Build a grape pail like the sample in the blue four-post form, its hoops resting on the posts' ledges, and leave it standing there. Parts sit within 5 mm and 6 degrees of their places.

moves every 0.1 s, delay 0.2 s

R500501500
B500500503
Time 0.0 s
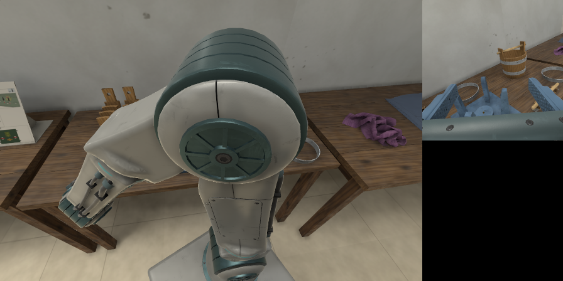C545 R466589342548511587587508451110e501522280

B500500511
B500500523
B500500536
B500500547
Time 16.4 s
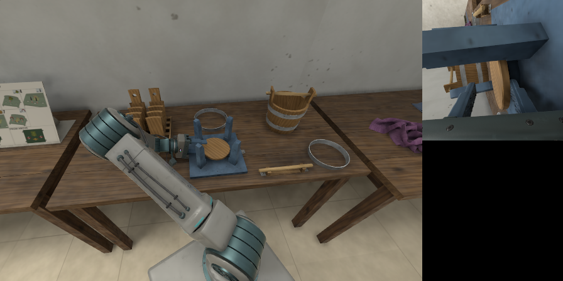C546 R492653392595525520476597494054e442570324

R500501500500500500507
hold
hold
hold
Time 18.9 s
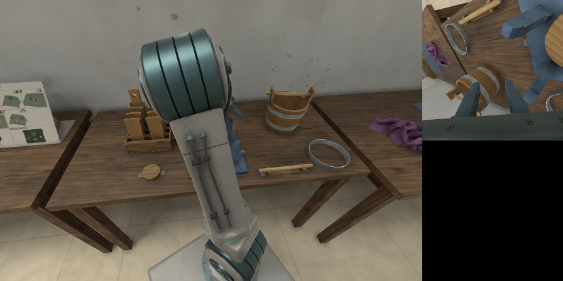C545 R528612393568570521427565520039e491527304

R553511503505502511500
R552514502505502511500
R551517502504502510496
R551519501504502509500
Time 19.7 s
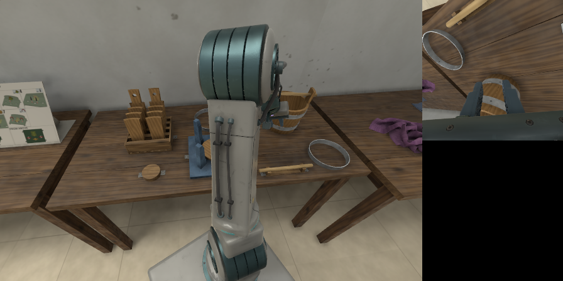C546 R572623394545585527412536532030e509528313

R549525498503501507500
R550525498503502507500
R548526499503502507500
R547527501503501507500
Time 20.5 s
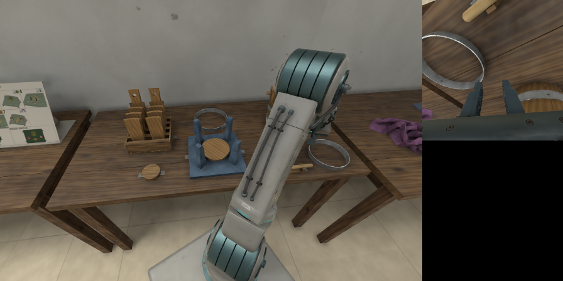C545 R612645394528591532409514539030e544540325

R509525508
R504513505
hold
hold
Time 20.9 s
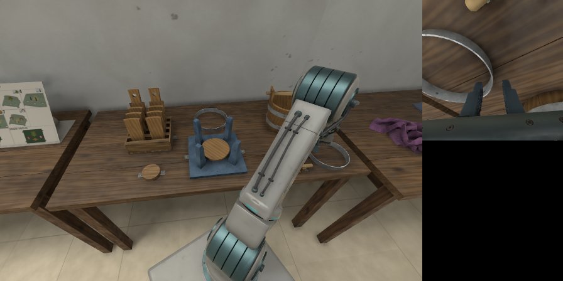C546 R620658397525591533409511539030e555549330

R499501499
R500502500
R501507502
R503513503
R504518505
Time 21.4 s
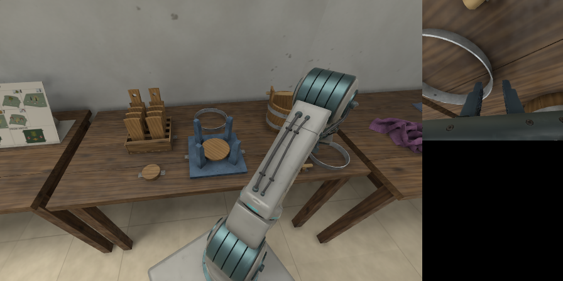C546 R621659398525591533409511539030e556550331

R505518505
R504516505
R503513503
R502508502
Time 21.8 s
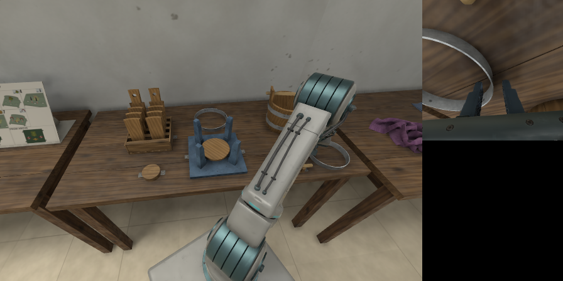C546 R622665399525591533409511539030e559554334

hold
R500500500
R499500500500500500492
R500501500
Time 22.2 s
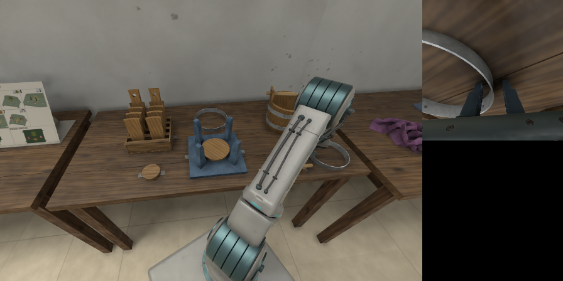C546 R623669400525591533409511539030e560557335

R500501500500500500489
hold
R500501500500500500489
hold
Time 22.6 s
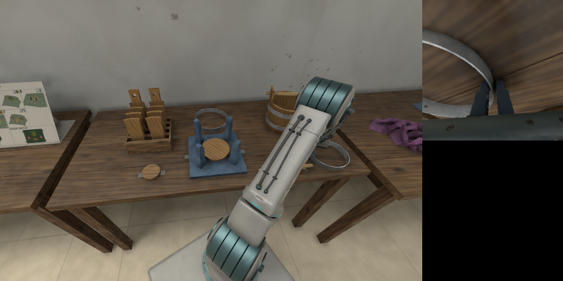C546 R623668400525591533409511539010e560557335

R500501500
hold
hold
R500489500
R498476500
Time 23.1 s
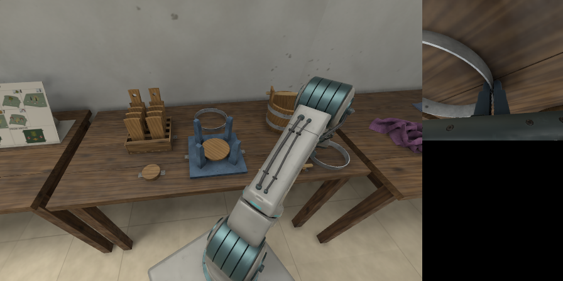C546 R623668400525591533409511539003e560557335

R492463500
R481458499
R468461500500499500500
R457468499500498500500
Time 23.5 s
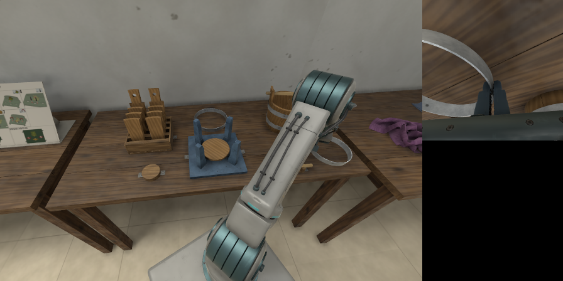C546 R621658400525591533409510539004e557552333

R452474499
R451474499499498499500
R451474499
R452475500500498500500
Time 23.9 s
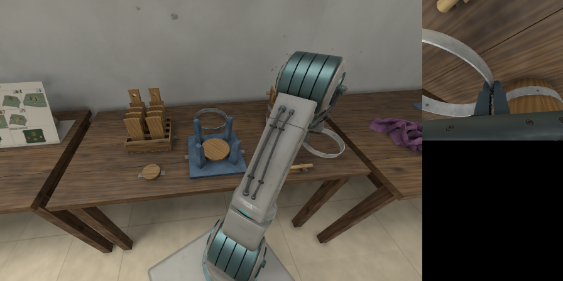C546 R603644400524591534408510538004e543541327

R451476499500498500500
R451476499
R449478500499498499500
R449480500
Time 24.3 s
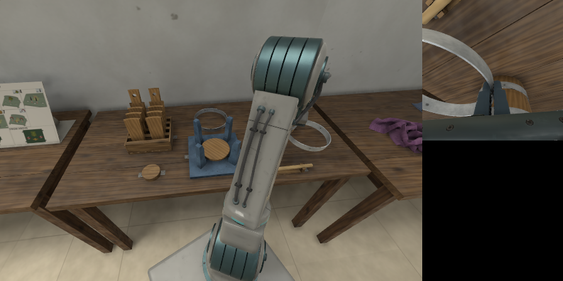C546 R583633400523591535407510536004e528532320

R448484499500498500500
R448486499500498500500
R447489499500498500500
R446491500500498499500
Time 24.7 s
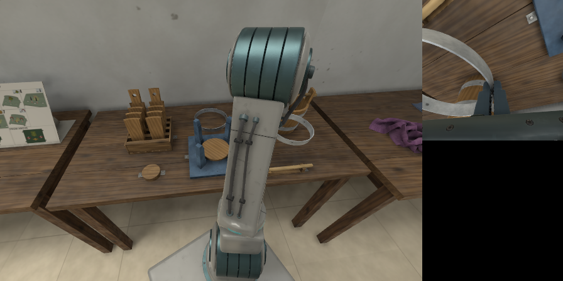C546 R561625400522591535406510534004e517527312

R445494500500497499500
R445497499
R445499500500498500500
R445501499499498500500
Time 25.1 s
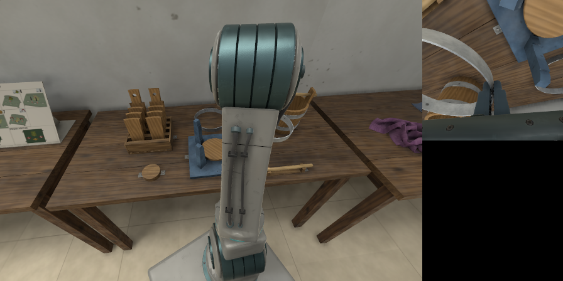C546 R538621401522591536405511531004e511525305

R445502499499498500500
R445502500500498499500
R445502500500498499500
R445502499500498500500
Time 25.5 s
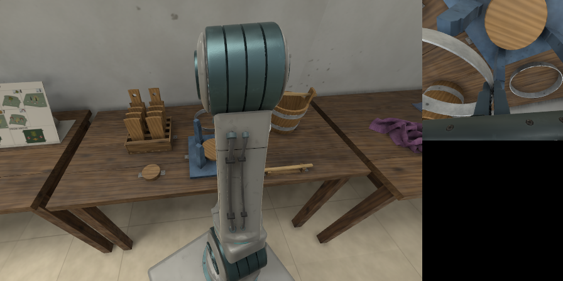C546 R515621401521591536405510529004e506524303

R447501499500498500500
R451501499500498499500
R461501499500498499500
R473501500
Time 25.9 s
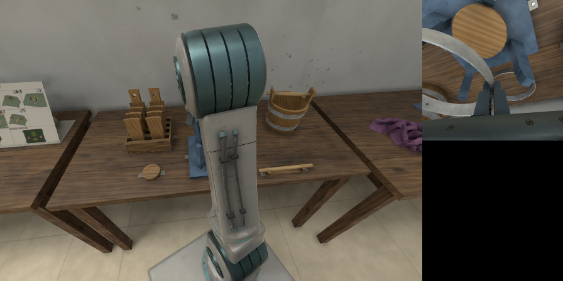C546 R492622401520591537404510526004e500525304

R487501500
hold
hold
hold
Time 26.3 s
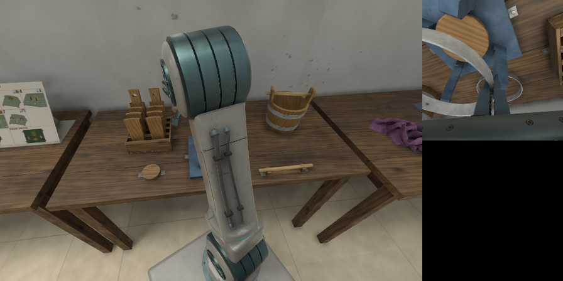C546 R483622401520591537404511525004e496526305

R500509500
R501520500499500498500
R501529500
R501532500500500498500
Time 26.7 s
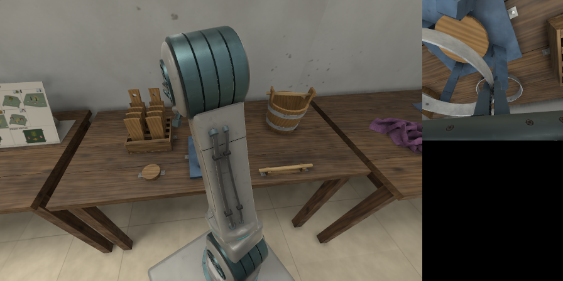C545 R483625401520591537404511525004e496527306

R501534500500500498500
R501534500500500498500
R501534500499500498500
R501532500
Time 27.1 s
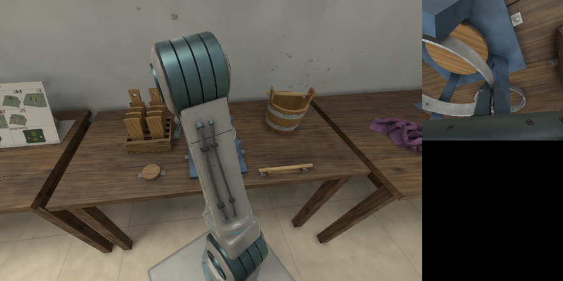C546 R483638401521591537404513525004e491530312

R501526500500500498500
R501520500
R500515499
R500512500
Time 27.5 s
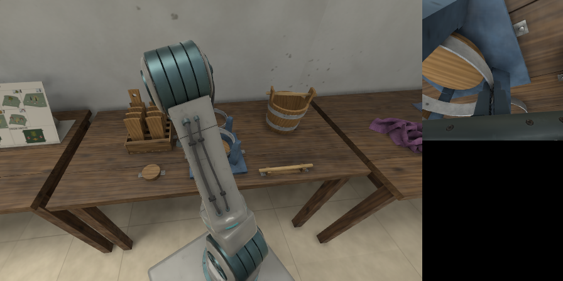C546 R484650401523590536404515525004e485534318

R500507500
hold
hold
R501501499500500500516
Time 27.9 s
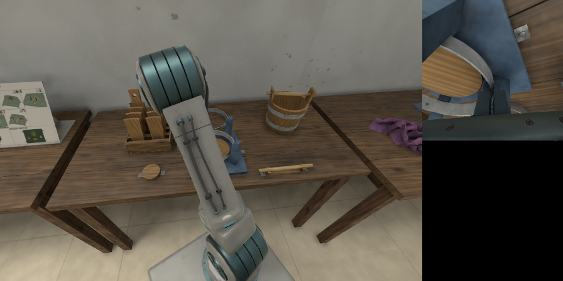C546 R483654401523590536404515525004e482537321

hold
hold
hold
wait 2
R500489500
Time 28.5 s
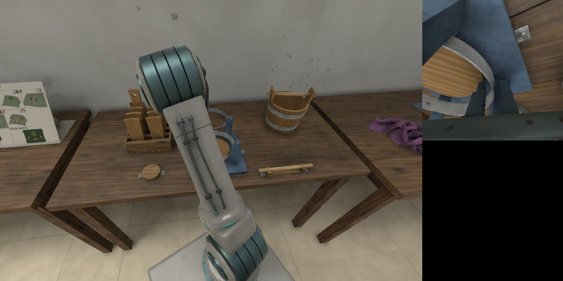C546 R484654401523590537404514525020e482536321

R500476500500500500503
R500463500
R500456501500500500507
R502451503500499500500
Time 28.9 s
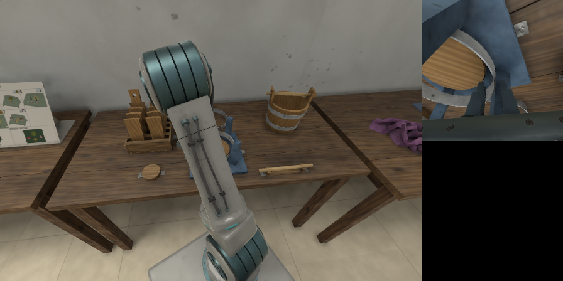C545 R484648401523590537404515525023e484534319

R505452508500499501500
R512462520500497502500
R520475534501495502500
R527487543502493502500
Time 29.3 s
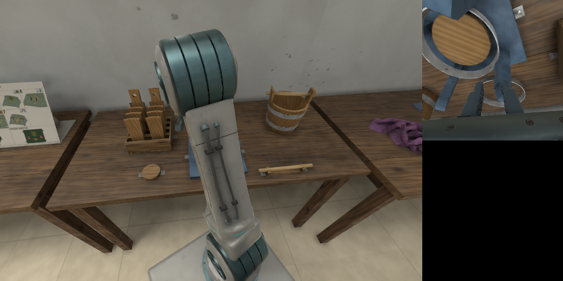C545 R485627404521590537404513523028e493528310

R529495547503492503503
R529498549503491504500
R529499550503490505500
R529500549504488505500
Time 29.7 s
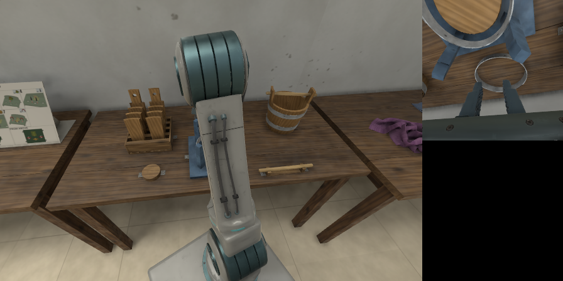C545 R496622421514590541401509514031e498530316

R529501549505486505500
R527502549505485506500
R527503549505484507500
R526505548505483508500
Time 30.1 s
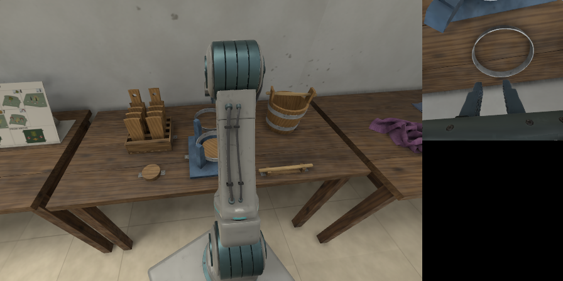C545 R508622442500588547400502496031e508536330

R525509546505482508500
R521522540505485507500
R516535533504488505500
R507545522503493503500
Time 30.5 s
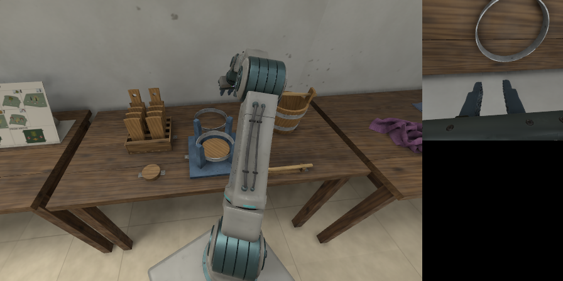C546 R520625461479584550404493472031e526549345

R500551512
R497553505501499501500
R496550504
R498541503
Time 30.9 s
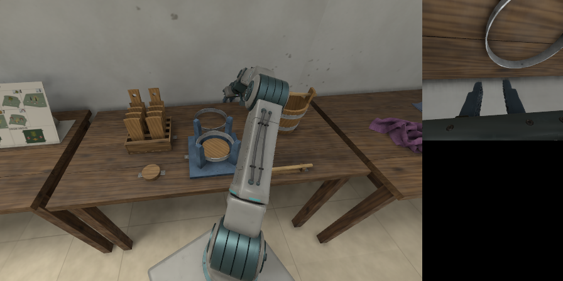C546 R522643469472582550407490464031e535564355

R498529502
R499515501
hold
hold
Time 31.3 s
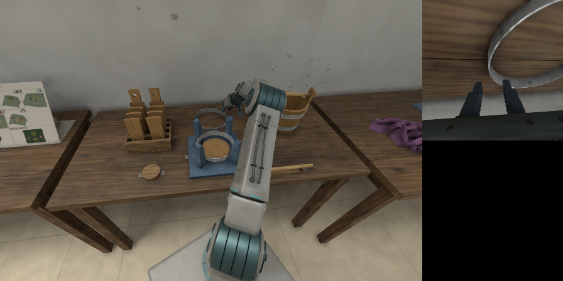C546 R522658470471582550408490463031e537573360

hold
R499511500
R498521501
R497526502
R498522502
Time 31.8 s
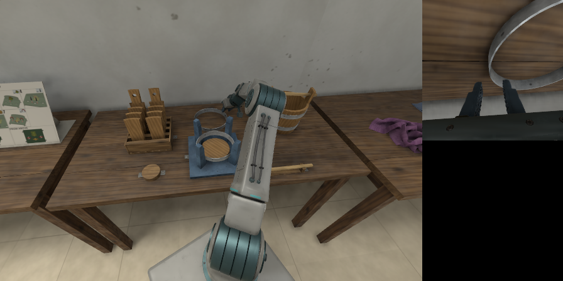C545 R522660470471582550408490463031e537574361

R499514501
hold
R500501499500500499500
R500501499500500499491
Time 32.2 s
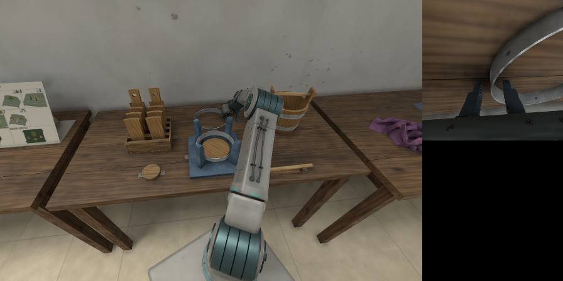C546 R521669471471582550408490463031e538580363

hold
R500501500
hold
R500500500500500500488
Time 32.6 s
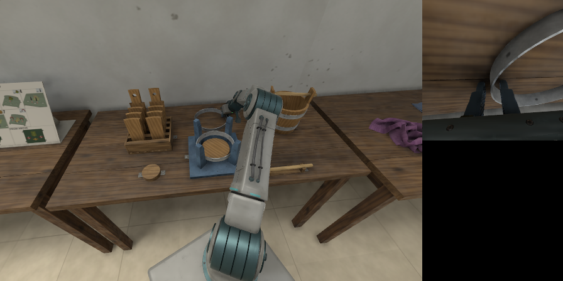C546 R521669471472582550408491463022e537579363

hold
R500501500500500500490
hold
hold
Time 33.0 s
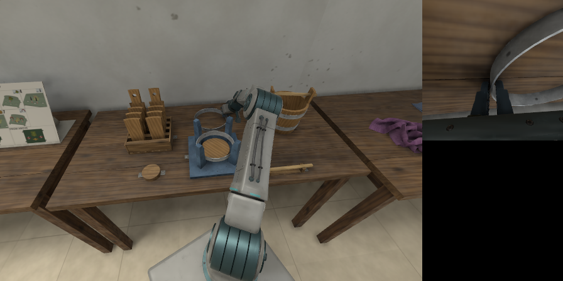C546 R521668471472582550408491463002e537579363

hold
R501491495
R501480489
R502466482
R502459479
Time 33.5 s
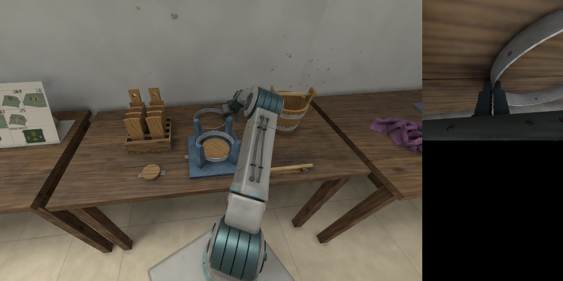C546 R521666469472582550407491463003e537578362

R502452479
R502450480
R502450482
R502450483
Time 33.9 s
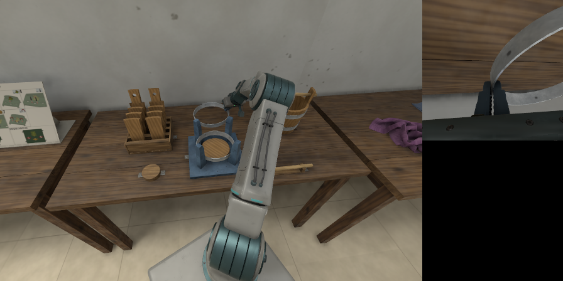C546 R522649461472582551407491463003e538563354

R502451481
R502455477
R502467467
R503480458
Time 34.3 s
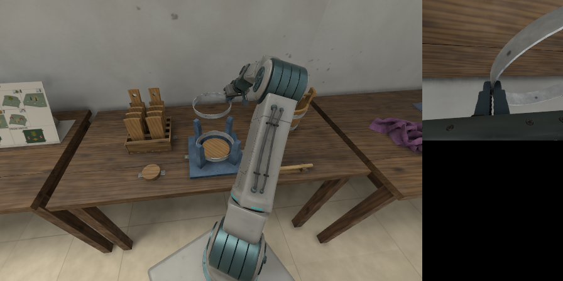C546 R523628453472582550407491463003e536550343

R504492451499499501500
R504500449e506478460
R504505447
R504506447
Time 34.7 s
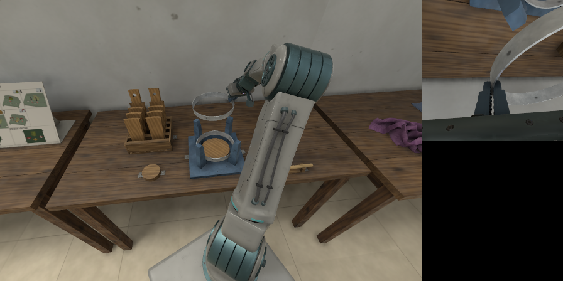C546 R524620436472582550408491463003e536538327

R504505449500499501500
R504505453
R503504463
R501503475
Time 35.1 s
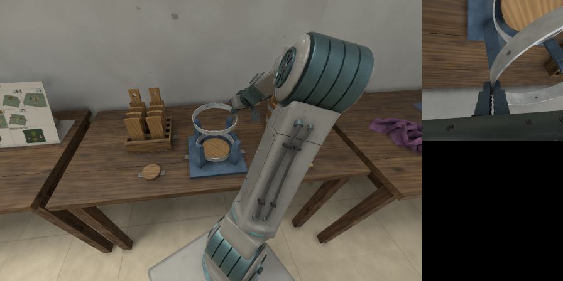C546 R525622414471581551408491462003e536530311

R501502488
R501501496499500501500
hold
hold
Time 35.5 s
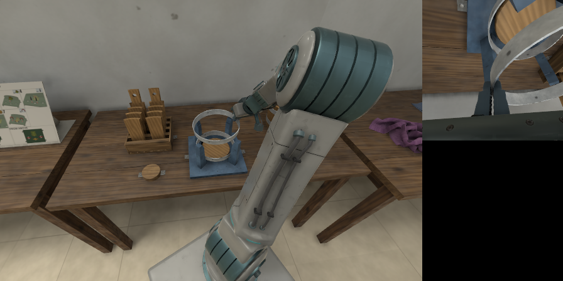C546 R526623405471581550408491462003e533527303

R499508500499500503500
R499516500498500505500
R499520501498500505500
R500517500
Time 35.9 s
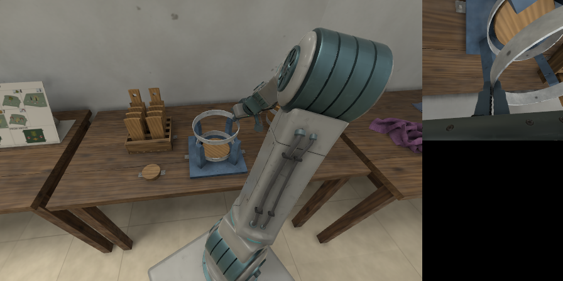C545 R526625405470581549408489462003e534527303

R499513499
R500511499
R500507500
hold
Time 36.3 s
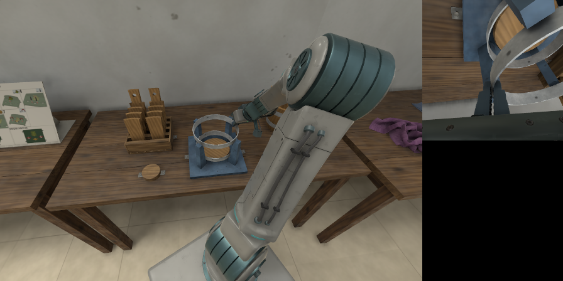C546 R526631406467581549408486462003e539530307

hold
R500501500500500500517
R500501500
hold
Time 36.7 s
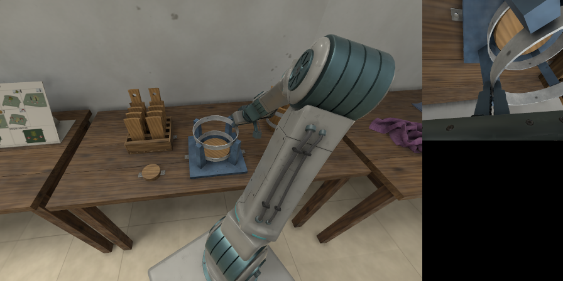C546 R526632406467581549408486462005e540530308

hold
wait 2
R500490500
R500478500
R499467500
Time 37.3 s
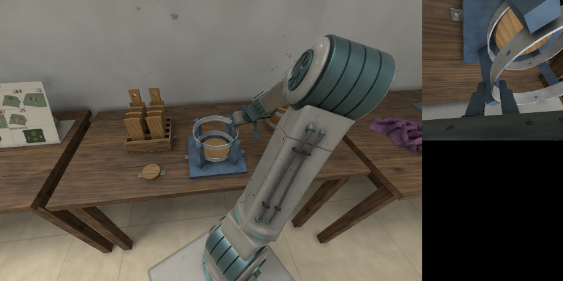C546 R525632405467581548409486462020e540530308

R496465499499500500511
R485471500498501499500
R472480499497501497516
R459489499496502496500
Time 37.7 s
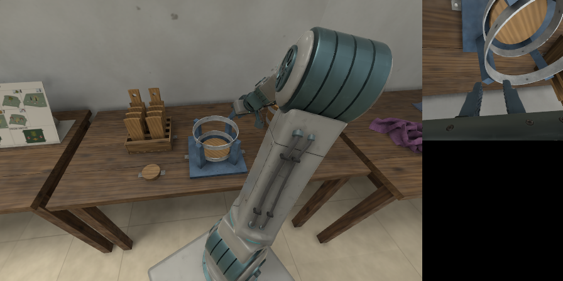C546 R524619405468582548408486463031e532527303

R451494499495502496515
R448497499494503496500
R447497499494503495511
R447496499496503496500
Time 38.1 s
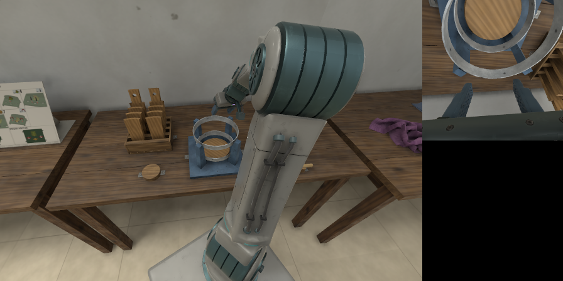C545 R507614405473586544407488466062e523524300

R447496499498503497508
R448496499500504497500
R448496500502505497504
R447495501504505498500
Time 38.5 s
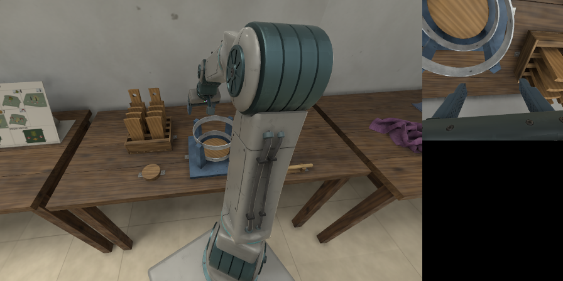C546 R485612405481590540405492471081e516524303

R447495501505505499500
R447495501507506500500
R447495502509506500500
R447496502510506500500
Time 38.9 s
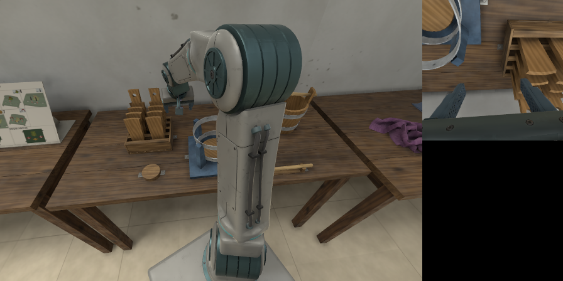C546 R462610406487588546403497477085e509525306

R449498503510506501500
R457507505508506501500
R467516507506504500500
R481522508504502500500
